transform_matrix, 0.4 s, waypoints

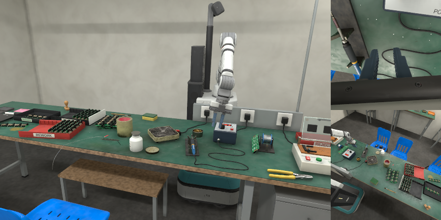R 39 -660 127, -14 -18 -97, 98 11 -17, 24. Base. Camera 54 -1851 569, -23 93 -30, 97 24 0
matrix: -0.136 0.980 -0.144 0.039 0.977 0.109 -0.185 -0.660 -0.165 -0.166 -0.972 0.127; gripper: 0.024
base: 0.000 0.000 0.000

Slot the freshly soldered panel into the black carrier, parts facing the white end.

matrix: -0.021 0.916 -0.400 0.189 0.998 -0.003 -0.058 -0.591 -0.055 -0.401 -0.915 0.127
